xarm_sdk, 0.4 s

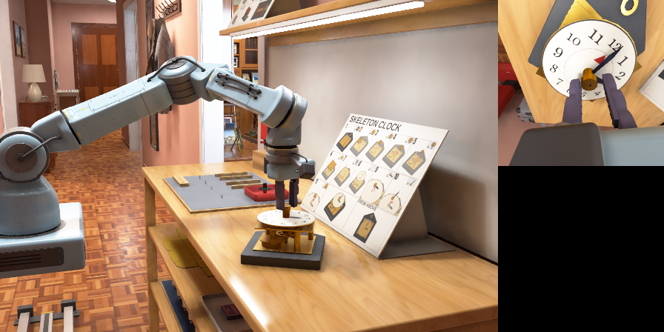R 580 -297 112, 0 0 -100, 94 34 0, 26. Base. Camera 180 -1253 387, 32 93 -19, 95 -32 0
arm.set_servo_cartesian([579.7, -296.7, 112.3, 179.9, 0.2, 110.0])
arm.set_gripper_position(301)
base.move(0.0, 0.0, 0.0)

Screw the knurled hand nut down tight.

arm.set_servo_cartesian([586.9, -302.8, 113.0, 180.0, 0.6, 160.1])
base.move(0.0, 0.1, 0.0)
